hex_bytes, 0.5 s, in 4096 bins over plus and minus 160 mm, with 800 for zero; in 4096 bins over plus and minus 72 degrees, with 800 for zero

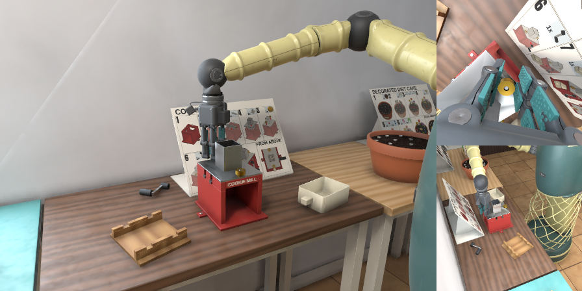R -16 312 923, 0 100 -1, 51 1 86, 27. Base. Camera 469, 0 30 95, 100 1 0

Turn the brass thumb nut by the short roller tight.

7A189E803801809E5ECE9800800800
